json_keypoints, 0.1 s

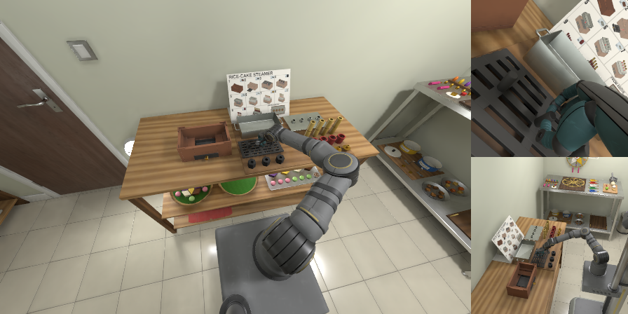R 598 -130 34, 0 0 -100, 100 0 0, 1, tips 14 31 91, 16 51 92, 5 38 53. Base. Camera 15 143 711, 61 -12 -79, -20 -98 0
{"arm": {"points": [598.7, -129.9, 154.2, 587.8, -130.2, 34.2, 608.8, -130.2, 34.2], "thumb": [14.4, 30.5, 91.1], "index": [15.9, 50.6, 92.3], "middle": [5.5, 37.6, 53.2]}, "base": [0.0, 0.0, 0.000]}

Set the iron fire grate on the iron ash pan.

{"arm": {"points": [599.0, -128.9, 175.6, 588.8, -129.4, 55.6, 608.8, -129.3, 55.6], "thumb": [17.4, 50.0, 77.6], "index": [18.7, 31.6, 79.2], "middle": [5.5, 37.8, 52.8]}, "base": [0.0, 0.1, 0.000]}
